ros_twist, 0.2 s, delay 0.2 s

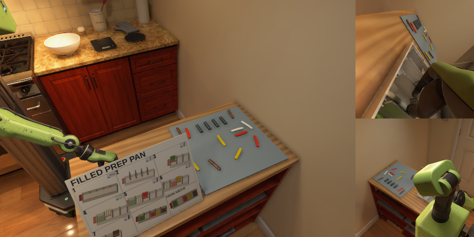R 307 -567 51, 1 -41 -91, 99 -9 6, 9, tips 15 30 125, 15 64 126, 6 45 73, -10 40 66. Base. Camera 355 -1119 830, 31 65 -69, 90 -44 -1

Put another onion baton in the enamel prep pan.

twist: {linear: {x: 0.006, y: -0.010, z: 0.110}, angular: {x: 0.03, y: 0.11, z: -0.34}}
gripper: {position: 0.024}
thumb: {thumb_x: 0.000, thumb_y: 0.000, thumb_z: 0.000}
index: {index_x: 0.000, index_y: 0.000, index_z: 0.000}
middle: {middle_x: 0.000, middle_y: 0.000, middle_z: 0.000}
ring: {ring_x: 0.000, ring_y: 0.000, ring_z: 0.000}
cmd_vel: {linear: {x: 0.000, y: 0.000}, angular: {z: 0.00}}
